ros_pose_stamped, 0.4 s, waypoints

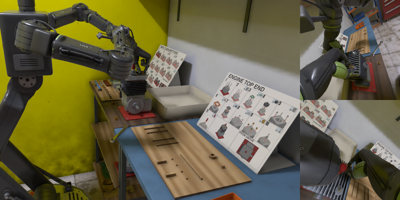R 523 -34 238, 7 5 -100, 100 1 7, 1, tips 14 36 124, 16 59 125, 7 45 63, -10 43 56, -22 42 51. L 452 39 237, 1 -18 -98, -38 91 -17, 1, tips 16 -37 123, 16 -60 126, 6 -46 63, -10 -42 56, -22 -42 51. Base. Camera 102 -1226 559, 34 87 -35, 94 -35 4
right_pose: {position: {x: 0.5231, y: -0.0342, z: 0.2385}, orientation: {x: 0.703, y: 0.710, z: 0.044, w: 0.008}}
right_gripper: {position: 0.0008}
right_thumb: {thumb_x: 0.0139, thumb_y: 0.0358, thumb_z: 0.1242}
right_index: {index_x: 0.0161, index_y: 0.0586, index_z: 0.1251}
right_middle: {middle_x: 0.0066, middle_y: 0.0446, middle_z: 0.0628}
right_ring: {ring_x: -0.0101, ring_y: 0.0435, ring_z: 0.0556}
right_little: {little_x: -0.0221, little_y: 0.0422, little_z: 0.0508}
left_pose: {position: {x: 0.4525, y: 0.0392, z: 0.2372}, orientation: {x: 0.193, y: -0.977, z: 0.090, w: 0.011}}
left_gripper: {position: 0.0008}
left_thumb: {thumb_x: 0.0160, thumb_y: -0.0367, thumb_z: 0.1235}
left_index: {index_x: 0.0155, index_y: -0.0596, index_z: 0.1258}
left_middle: {middle_x: 0.0061, middle_y: -0.0455, middle_z: 0.0626}
left_ring: {ring_x: -0.0105, ring_y: -0.0424, ring_z: 0.0561}
left_little: {little_x: -0.0219, little_y: -0.0416, little_z: 0.0511}
base: {forward: 0.0000, left: 0.0000, turn_left: 0.000}

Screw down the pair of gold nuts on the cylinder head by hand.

right_pose: {position: {x: 0.5278, y: -0.0359, z: 0.2585}, orientation: {x: 0.702, y: 0.711, z: 0.042, w: 0.008}}
right_gripper: {position: 0.0053}
right_thumb: {thumb_x: 0.0137, thumb_y: 0.0320, thumb_z: 0.1242}
right_index: {index_x: 0.0157, index_y: 0.0627, index_z: 0.1252}
right_middle: {middle_x: 0.0066, middle_y: 0.0436, middle_z: 0.0640}
right_ring: {ring_x: -0.0102, ring_y: 0.0437, ring_z: 0.0554}
right_little: {little_x: -0.0216, little_y: 0.0418, little_z: 0.0508}
left_pose: {position: {x: 0.4478, y: 0.0410, z: 0.2522}, orientation: {x: 0.192, y: -0.977, z: 0.091, w: 0.011}}
left_gripper: {position: 0.0052}
left_thumb: {thumb_x: 0.0165, thumb_y: -0.0330, thumb_z: 0.1235}
left_index: {index_x: 0.0154, index_y: -0.0635, index_z: 0.1260}
left_middle: {middle_x: 0.0060, middle_y: -0.0447, middle_z: 0.0632}
left_ring: {ring_x: -0.0102, ring_y: -0.0423, ring_z: 0.0562}
left_little: {little_x: -0.0215, little_y: -0.0415, little_z: 0.0512}
base: {forward: 0.0001, left: -0.0003, turn_left: 0.000}
